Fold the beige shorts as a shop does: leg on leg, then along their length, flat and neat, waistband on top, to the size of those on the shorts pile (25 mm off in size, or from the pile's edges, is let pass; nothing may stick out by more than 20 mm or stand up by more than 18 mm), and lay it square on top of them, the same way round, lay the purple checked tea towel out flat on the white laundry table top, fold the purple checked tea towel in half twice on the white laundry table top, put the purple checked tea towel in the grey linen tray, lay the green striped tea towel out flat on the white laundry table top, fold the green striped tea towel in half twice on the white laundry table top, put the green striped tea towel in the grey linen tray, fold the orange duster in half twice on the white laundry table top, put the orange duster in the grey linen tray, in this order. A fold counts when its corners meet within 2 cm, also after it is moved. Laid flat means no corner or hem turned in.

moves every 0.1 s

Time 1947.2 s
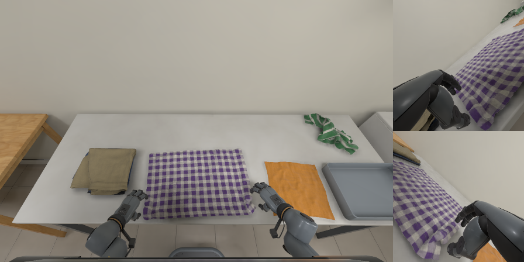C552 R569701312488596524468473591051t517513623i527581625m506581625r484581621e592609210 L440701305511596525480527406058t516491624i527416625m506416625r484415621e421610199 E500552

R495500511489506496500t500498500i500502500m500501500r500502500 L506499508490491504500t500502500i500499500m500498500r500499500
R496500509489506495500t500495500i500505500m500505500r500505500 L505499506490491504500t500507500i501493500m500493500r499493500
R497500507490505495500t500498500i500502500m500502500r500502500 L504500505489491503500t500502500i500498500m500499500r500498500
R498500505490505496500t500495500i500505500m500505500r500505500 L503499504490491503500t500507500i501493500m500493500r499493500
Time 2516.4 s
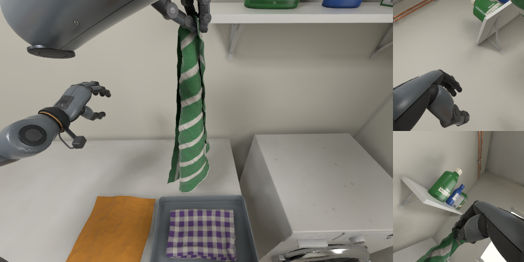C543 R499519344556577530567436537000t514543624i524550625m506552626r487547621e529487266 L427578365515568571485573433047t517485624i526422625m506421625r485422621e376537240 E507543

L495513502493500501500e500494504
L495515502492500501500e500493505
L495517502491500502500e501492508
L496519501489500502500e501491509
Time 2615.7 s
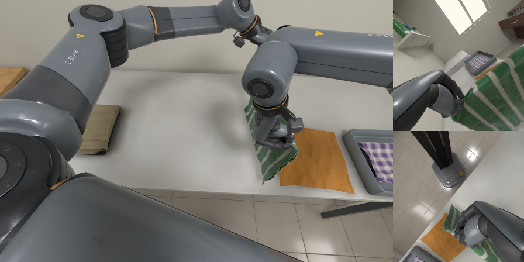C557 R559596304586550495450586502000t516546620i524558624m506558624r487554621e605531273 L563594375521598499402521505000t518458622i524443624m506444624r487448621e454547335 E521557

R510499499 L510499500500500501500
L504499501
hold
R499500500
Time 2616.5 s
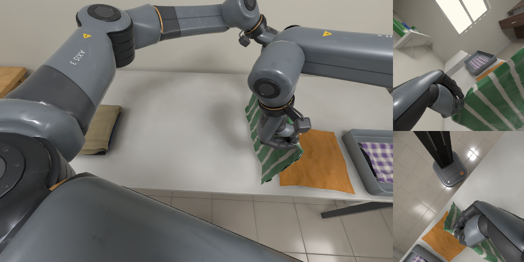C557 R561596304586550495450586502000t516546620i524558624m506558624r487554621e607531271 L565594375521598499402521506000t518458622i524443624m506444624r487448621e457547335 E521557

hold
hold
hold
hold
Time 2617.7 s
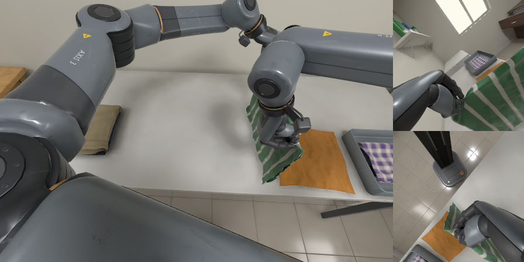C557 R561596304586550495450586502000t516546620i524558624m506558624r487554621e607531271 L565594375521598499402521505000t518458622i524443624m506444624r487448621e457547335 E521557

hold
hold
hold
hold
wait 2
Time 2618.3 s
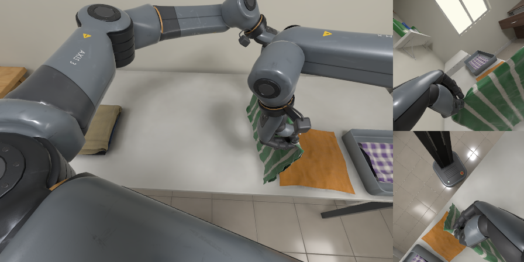C557 R561596304586550495450586502000t516546620i524558624m506558624r487554621e607531271 L565594375521598499402521505000t518458622i524443624m506444624r487448621e457547335 E521557

hold
hold
hold
hold
R493499500501500502500 L492499500500500502500
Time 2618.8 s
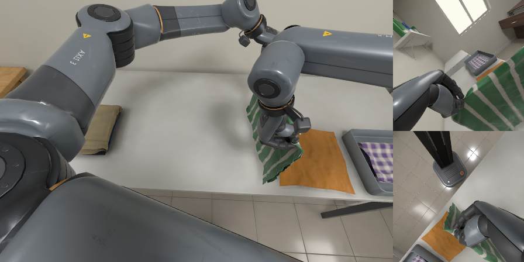C557 R561596304586551495450586502000t516546620i524558624m506558624r487554621e607531271 L565594375520598499402521506000t518458622i524443624m506444624r487448621e457547335 E521557

R484498500501500504500 L483499501500500504500
R474497500500500507500 L474498501500500505500
R467497501500500509500 L467498501501500506500
R464497501501500510500 L463498502501500507500
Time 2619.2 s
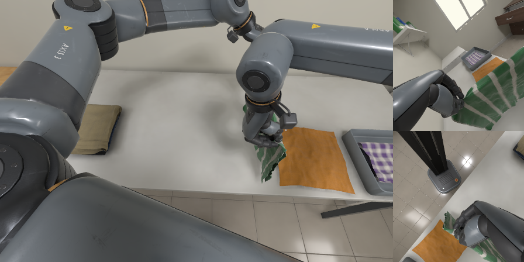C557 R548595304580560496440580503000t516546620i524558624m506558624r487554621e604532274 L553594376513599500401513506000t518458622i524443624m506444624r487448621e450543335 E521557

R464497501501500510500 L462498502500500507500
R465497501500501510500 L464498501500500507500
R465498501500501511500 L466498501500500507500
R465498501501500511500 L465499502500500508500
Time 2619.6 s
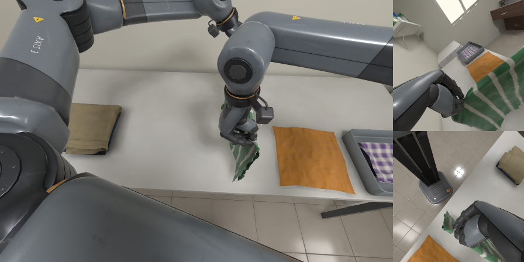C557 R532594305569572496428570504000t516546620i524558624m506558624r487554621e599535280 L537593377502600500400502505000t518458622i524443624m506444624r487448621e440538334 E521557

R465498501501500510500 L464499502500500508500
R465499501501500510500 L464499501500500507500
R465499501501500511500 L463499501500500508500
R465499501501500511500 L464500501500500509500
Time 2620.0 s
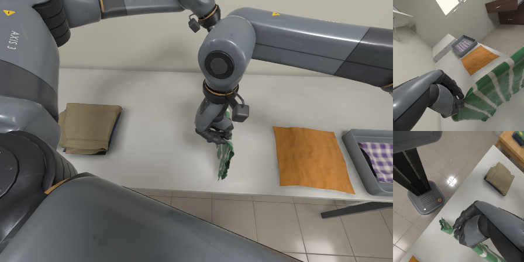C557 R517594306558582497418558505000t516546621i524558624m506558624r487554621e593537284 L521593377491600501401491505000t518458622i524443624m506444624r487448621e432534331 E521557

R465499502501500511500 L465500502500500510500
R465499502501500511500 L465500502500500510500
R466499501501500512500 L465500502500500510500
R465499501501500512500 L464500501500500511500
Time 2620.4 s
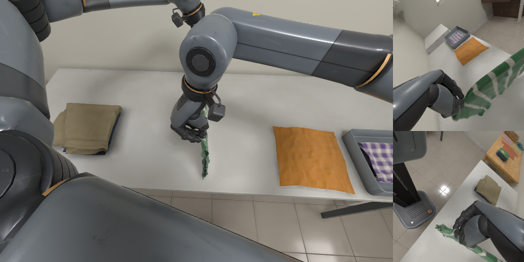C557 R501593307543590498410543505000t516545621i524558624m506558624r487554621e587541288 L505593378477597501403477505000t518458622i524443624m506444624r487448621e426530328 E521557

R465500502500500511500t504519491 L464500501500500511500r500501500
R465500502500500511500 L465500501500500510500t503477489
R465500501501500512500 L465500501500500510500e492490494
R465500501501500512500r500499500 L464500501500500511500
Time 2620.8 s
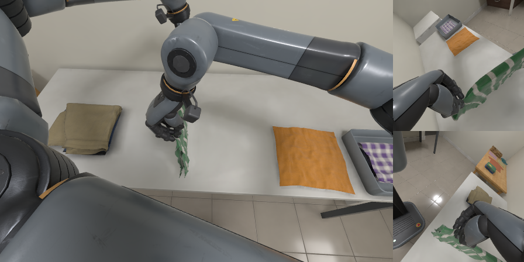C557 R485594308528596498404528505000t516546621i524558624m506558624r487554621e581546291 L489593379462593502407462505000t518458622i524443624m506444624r487449621e422527325 E521557

R465499502501500512500 L465500501501500511500
R465499502501500512500 L465501502501500511500
R465500502501500511500 L465500502500500510500
R465501502501500511500 L465500502500500510500
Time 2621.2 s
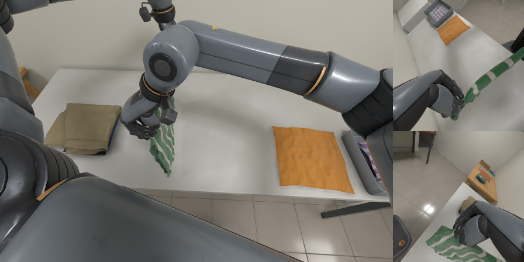C557 R468594309511599499401511506000t516546621i524558624m506558624r487553621e574550293 L473593380449586503414449504000t518458622i524443624m506444624r487449621e418525323 E521557

R465501502501500511500 L465501501500500511500
R466501501501501510500 L465502501500500511500
R466502501501501510500 L466502501501500511500
R465503502501500510500 L466502501501500512500
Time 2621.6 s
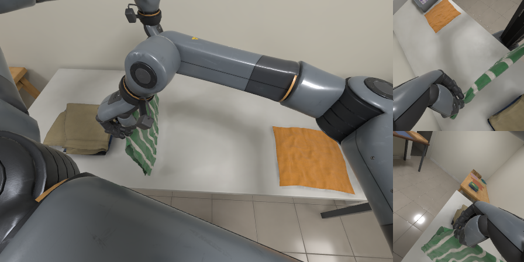C557 R455594309498600499400498506000t516545621i524558624m506558624r487553621e566555295 L459594381437577503423437504000t517459622i524443624m506444623r487449621e414524320 E521557

R465503502501500510500 L466503502500500511500
R465503502502500510500 L465504502500500511500
R465504502502500510500 L465504501501500511500
R469504501501500509500 L470503501501500510500
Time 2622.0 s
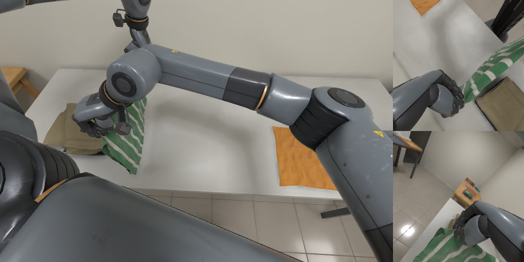C557 R437596310482598501402482506000t516545621i524557624m506557624r487553621e556560295 L441595382424564504436423503000t517458622i524443624m506444623r487449621e412524318 E521557

R474503501501500508500e484507499 L474503501500500509500e499497498
R480502501501500506500e489502499 L480502500500500507500
R486501501501500504500e492498500 L487501500500500504500
R493500500500500503500e497499500 L493501500500500502500
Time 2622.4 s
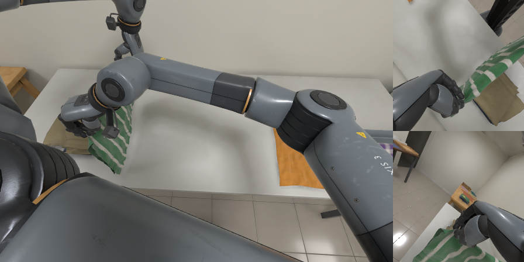C557 R429596311475597502403475506000t516545621i524557624m506557624r487553621e550561294 L433596382418558504443418503000t517458622i524443624m506444623r487449621e411523317 E521557

hold
hold
R501500500
hold
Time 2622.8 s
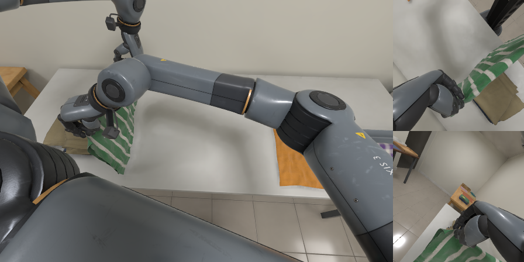C557 R428596311474597501404474506000t516545621i524557624m506557624r487553621e550561294 L432596382418557504443418503000t517458622i524443624m506444623r487449621e411523317 E521557

hold
hold
hold
hold
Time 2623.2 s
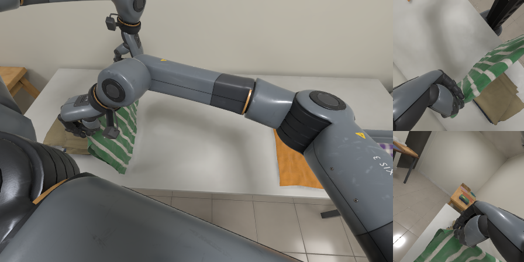C557 R428596311474597501404474506000t516545621i524557624m506557624r487553621e550562294 L433596382418557504443418503000t517458622i524443624m506444623r487449621e411523317 E521557

hold
hold
hold
hold
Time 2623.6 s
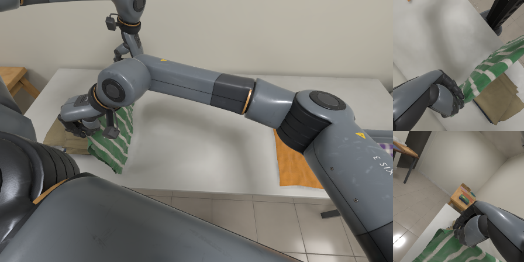C557 R428596311474597501404474506000t516545621i524557624m506557624r487553621e550562294 L433596382418557504443418503000t517458622i524443624m506444623r487449621e411523317 E521557

hold
hold
hold
hold
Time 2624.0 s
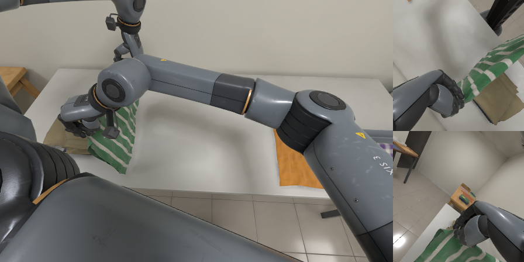C557 R428596311474597501404474506000t516545621i524557624m506557624r487553621e550561294 L433596382418557504443418503000t517458622i524443624m506444623r487449621e411523317 E521557

hold
hold
hold
hold
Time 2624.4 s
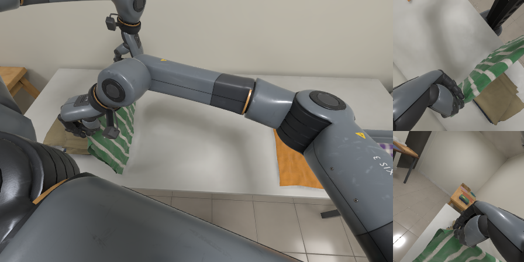C557 R428596311474597501404474506000t516545621i524557624m506557624r487553621e550561294 L433596382418557504443418503000t517458622i524443624m506444623r487449621e411523317 E521557

hold
hold
hold
hold
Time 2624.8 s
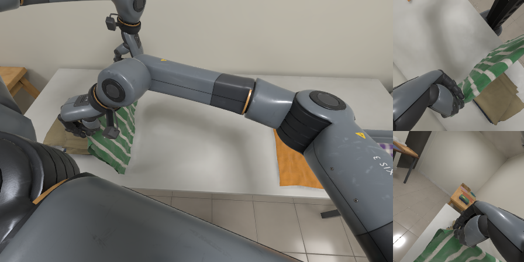C557 R428596311474597501404474506000t516545621i524557624m506557624r487553621e550562294 L433596382418557504443418503000t517458622i524443624m506444623r487449621e411523317 E521557

hold
hold
hold
hold
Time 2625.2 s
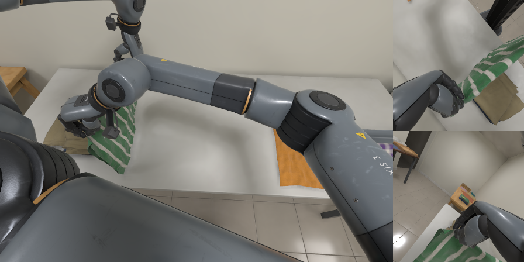C557 R428596311474597501404474506000t516545621i524557624m506557624r487553621e550562294 L433596382418557504443418503000t517458622i524443624m506444623r487449621e411523317 E521557

hold
hold
hold
hold
R503503499 L503503500
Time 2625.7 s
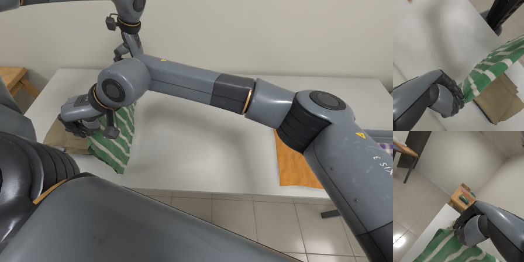C557 R428596311474597501404474506000t516545621i524557624m506557624r487553621e550562294 L433596382418557504443418503000t517458622i524443624m506444623r487449621e411523317 E521557

R506507499e507497501 L507506499
R510511500e511496501 L511510499
R513513500e513500500 L513513499
R515513499500500500500 L515513499
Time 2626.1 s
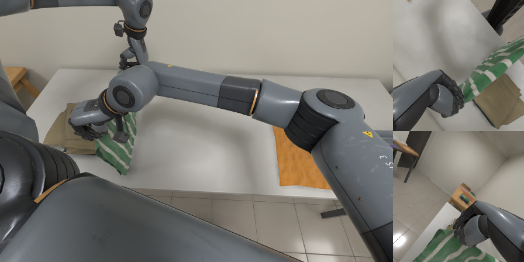C557 R432601311474597501404474506000t516545621i524557624m506557624r487553621e554561294 L437601382418557504443418503000t517458622i524443624m506444623r487449621e413524319 E521557

R515513500 L515512499500501500500
R516512499 L516511499
R516511499500500501500 L516510499
R517509499 L517509499
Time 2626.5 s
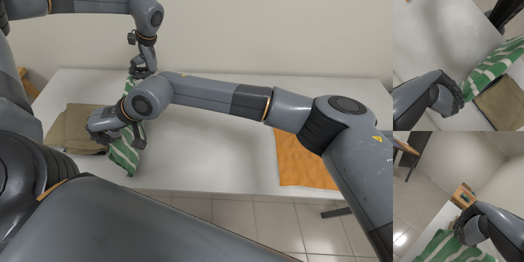C557 R439606310473596502404473506000t516545621i524557624m506557624r487553621e561564293 L444606382418557505443418503000t517458622i524443624m506444623r487449621e417526323 E521557

R519508498500500501500 L518508499
R519508498500500502500 L519507498
R519508499 L519507498
R519508499500499501500 L518508499
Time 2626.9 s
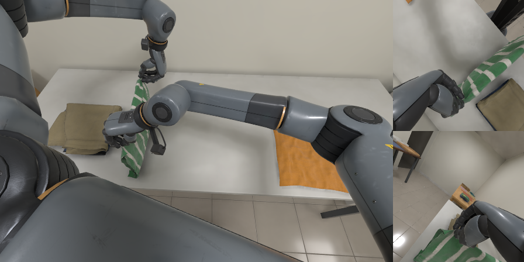C557 R447610310471596502404471506000t516545621i524557624m506557624r487553621e570568291 L452609381418557505443418503000t517458622i524443624m506444623r487449621e422528326 E521557

R518508499500499502500 L518508499
R517509499500500502500 L517509499
R516510499500500502500 L516510499500500499500
R516512499500500503500 L515511499500500498500
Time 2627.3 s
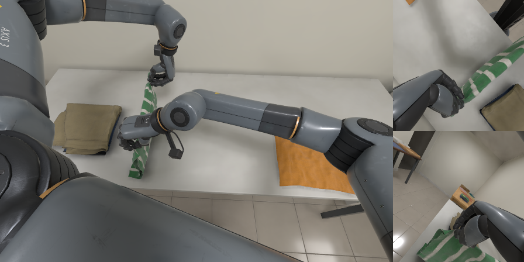C557 R455614309468595502405468505000t516545621i524557624m506557624r487553621e577573287 L459613380418557505443418503000t517458622i524443624m506444623r487449621e427530329 E521557

R516513499500500504500 L515512499500500498500
R515513499500500504500 L514512499500500498500
R514513499500500504500 L514513499500500498500
R514514499500500504500 L513514500500500498500
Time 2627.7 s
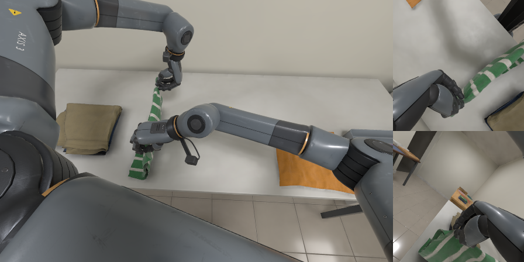C557 R461620309462593502408462505000t516545621i524557624m506557624r487553621e584581280 L466619380420560504440420503000t517458622i524443624m506444623r487449621e431533331 E521557

R514515499500500504500 L513514500500500498500
R514516499500500504500 L513514499500500498500
R514516499500500504500 L513514499500500497500
R514515499500500504500 L514515499
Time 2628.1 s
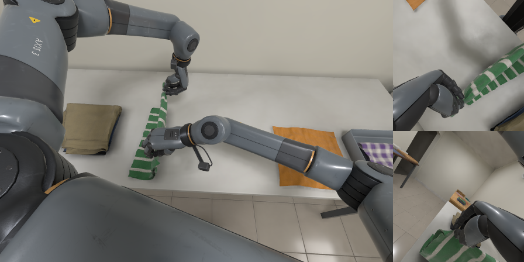C557 R467626309456590502410456505000t516545621i524557624m506557624r487553621e588590271 L472626380422562504438422504000t517458622i524443624m506444623r487449621e435537332 E521557

R514515499501500504500 L513514499500501498500
R514515499501500503500 L513514499500501497500
R514515499500500503500 L513514499500500497500
R514515499500500503500 L513514499500500497500
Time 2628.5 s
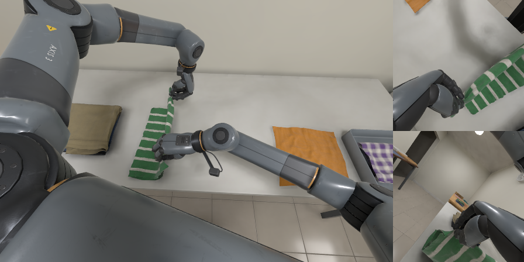C557 R472632309452588503412452505000t516545621i524557624m506557624r487553621e591597262 L477631380424565504435424504000t517458622i524443624m506444623r487449621e439541334 E521557

R514515499500500504500 L512514499500500497500
R513515499500500504500 L512514499500500498500
R513515499500500503500 L513514499500500497500
R513515499500500503500 L513515500500500497500
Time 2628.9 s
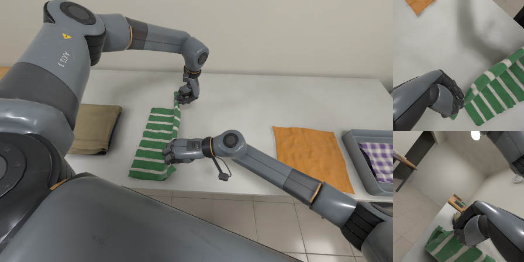C557 R479639308447585503415447505000t516545621i524557624m506557624r487553621e592603253 L483638379427568504432427504000t517458622i524443624m506444623r487449621e443546334 E521557

R513515499500500503500 L512515499500500497500
R514516499500500503500 L512514499501500497500
R513515499500500503500 L513514499500500497500
R514515499500501503500m500493497 L513514500500500497500
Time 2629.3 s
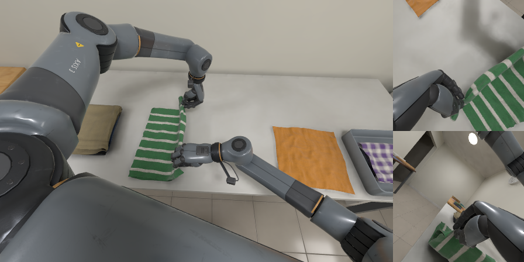C557 R485646308443582503418443505000t516545621i524557624m506557624r487553621e591607246 L489645379430571504429430504000t517458622i524443624m506444623r487449621e446551335 E521557

R514514499501500503500 L513513500
R514514499501500503500 L513513499500501498500
R514513499500500503500 L514512499500501497500
R515513499500500503500 L514512499500500496500
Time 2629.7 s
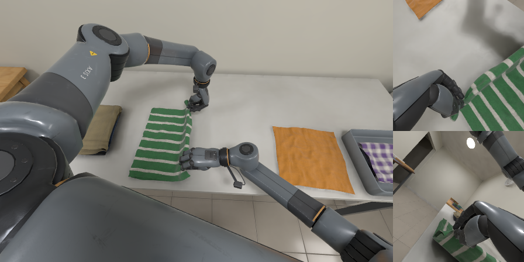C557 R490651307439579504421439504000t516545621i524557624m506557624r487553621e590609241 L494650379432573504427432505000t517458622i524443624m506444623r487449621e451556334 E521557

R515512499500500503500 L514512499500500496500
R515512499 L515512499500500497500
R516512499500500501500 L515512499500500497500
R516511499500500502500 L516511500500500497500
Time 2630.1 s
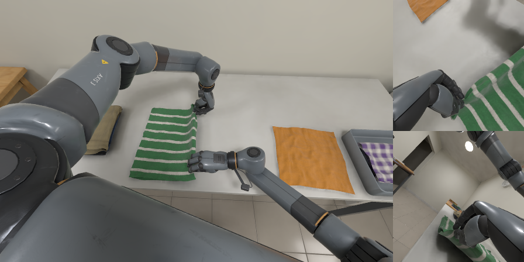C557 R498657307436577504423436504000t516545621i524557624m506557624r487553621e591611237 L502657378436577503423436505000t517458622i524443624m506444623r487449621e455561334 E521557

R516511499500500502500 L516510500501500497500
R515510499500500502500 L514509499501500497500
R513509499500500502500 L512508499500500497500
R510506500 L509506499
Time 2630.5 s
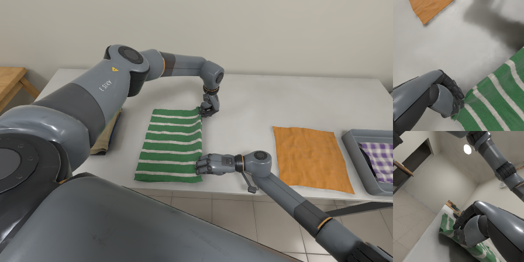C557 R504662307434575504426433504000t516545621i524557624m506557624r487553621e590611235 L508661378440580503420440505000t517458622i524443624m506444623r487449621e460565332 E521557

R506504500 L506504500500500498500
R503502499500500500500 L503501500
R501500499
L500500500
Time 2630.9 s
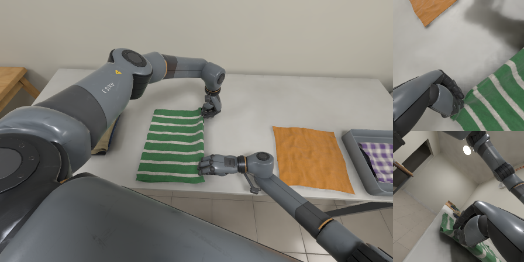C557 R506663307433574504426433504000t516545621i524557624m506557624r487553621e590611235 L510662378441581503419441505000t517458622i524443624m506444623r487449621e461566332 E521557

R500500500
L500500500
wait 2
Rt503515494i499488496m500494498r500501500 Lt502482492i499513495m500505498r500499500
R500500500t502503499i500495498m500498499r500504500 L500500500t501494498i500506498m500501500r500495501
Rt501491502i500501500m500502500r499506500 Lt500505501i500498500m500496501r499492500
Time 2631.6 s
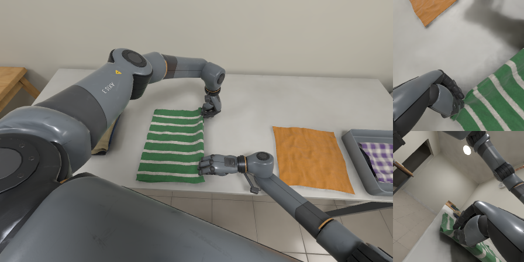C557 R506663307433574504426433504000t516544621i524557624m506557624r487555621e590611235 L510662378441581503419441504000t517459622i524443624m506444624r487446621e461566332 E521557

Rt501489502i500503500m500503500r499506500 L501501500t499508501i500497500m500496501r499492500
Rt501488503i500503501 Lt499509502m500496501
Rt500493502 Lt499506501
Rt500496500i500503500m500503500r500503500 Lt500504500i500497500m500497500r500497500
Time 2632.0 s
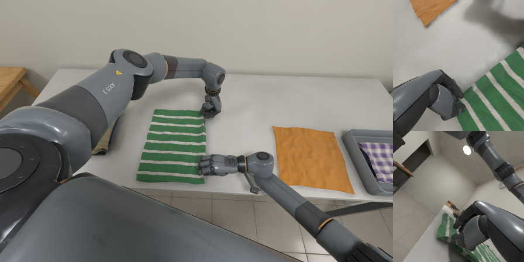C557 R506663307433574504426433504011t517532624i525560625m506560624r486560621e590611235 L510662378441581503419441505011t516467624i525440624m506440625r486440621e461567332 E521557

R501501500i500502500 L500500499
hold
R500500500t500498500i500502500r500502500 L500500500t500502500i500498500m500498500r500498500
Rt500497500i500503500m500502500r500503500 Lt500502500i500497500m500498500r500497500
R500500500 Lm500498500
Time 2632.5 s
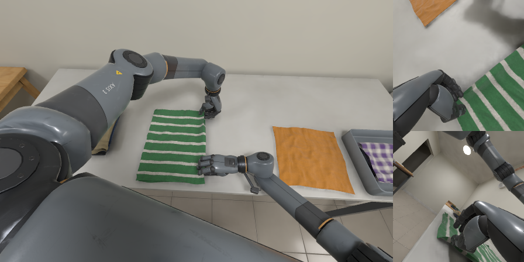C557 R506663307433574504426433504016t517531623i525563625m506563624r486563621e590611235 L510662378441581503419441505016t516470623i525437624m506437625r486437621e461567332 E521557

hold
Rt500498500i500502500m500502500r500502500 Lt500503500i500498500m500498500r500498500
Rt500498500i500502500m500503500r500502500 L501501500i500498500m500497500r500498500
Rt500498500
